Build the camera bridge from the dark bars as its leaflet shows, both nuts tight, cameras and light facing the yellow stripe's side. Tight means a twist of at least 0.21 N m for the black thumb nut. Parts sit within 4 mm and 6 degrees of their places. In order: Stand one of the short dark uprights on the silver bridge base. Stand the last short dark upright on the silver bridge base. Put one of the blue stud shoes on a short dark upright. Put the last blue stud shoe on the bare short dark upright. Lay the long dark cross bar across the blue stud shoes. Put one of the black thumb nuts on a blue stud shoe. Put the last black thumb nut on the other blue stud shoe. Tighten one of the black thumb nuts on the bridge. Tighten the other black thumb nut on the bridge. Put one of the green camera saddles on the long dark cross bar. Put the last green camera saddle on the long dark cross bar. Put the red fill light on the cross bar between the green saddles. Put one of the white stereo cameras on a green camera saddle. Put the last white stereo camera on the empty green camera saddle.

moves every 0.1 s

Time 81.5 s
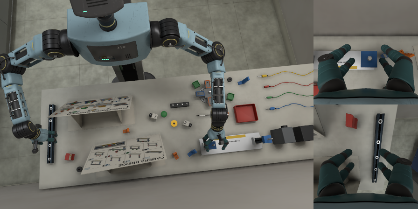C576 R352789272501599488400500491059t519462631i519537631m481538631r481463631e332724353 L578784262509577436401503489067t518542631i519459631m481462631r481543632e569734373

R466550530 L492467516500501500500
R468547528 L483468521499502500500
R473540524 L467479529498504501500
R479532519 L453492536497505501500
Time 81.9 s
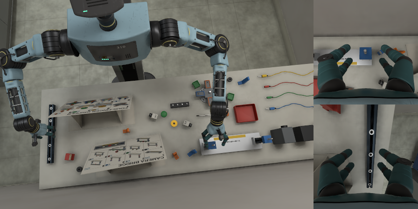C576 R342805281501599488400500492059t519462631i519537631m481538631r481463631e332725360 L574775268508576435400503491067t518542631i519458631m481459631r481543631e572728380

R486520513 L443509541497506501500
L439521543497506501500
L440532543497505501500
L442538542497505502500e472523538
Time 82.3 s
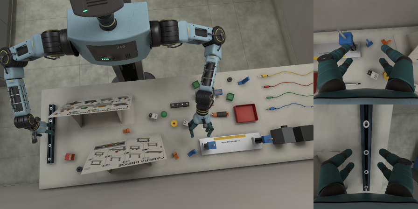C576 R338810284501599488400500491059t519462631i519537631m481538631r481463631e332726361 L556780281503574432400502497067t518542631i519458631m481459631r481543631e568731393

R500500501 L446543539497505502500e470523535
L451543536497505501500e469521531
L459540530497504501500e470519526
L468534523498503501500
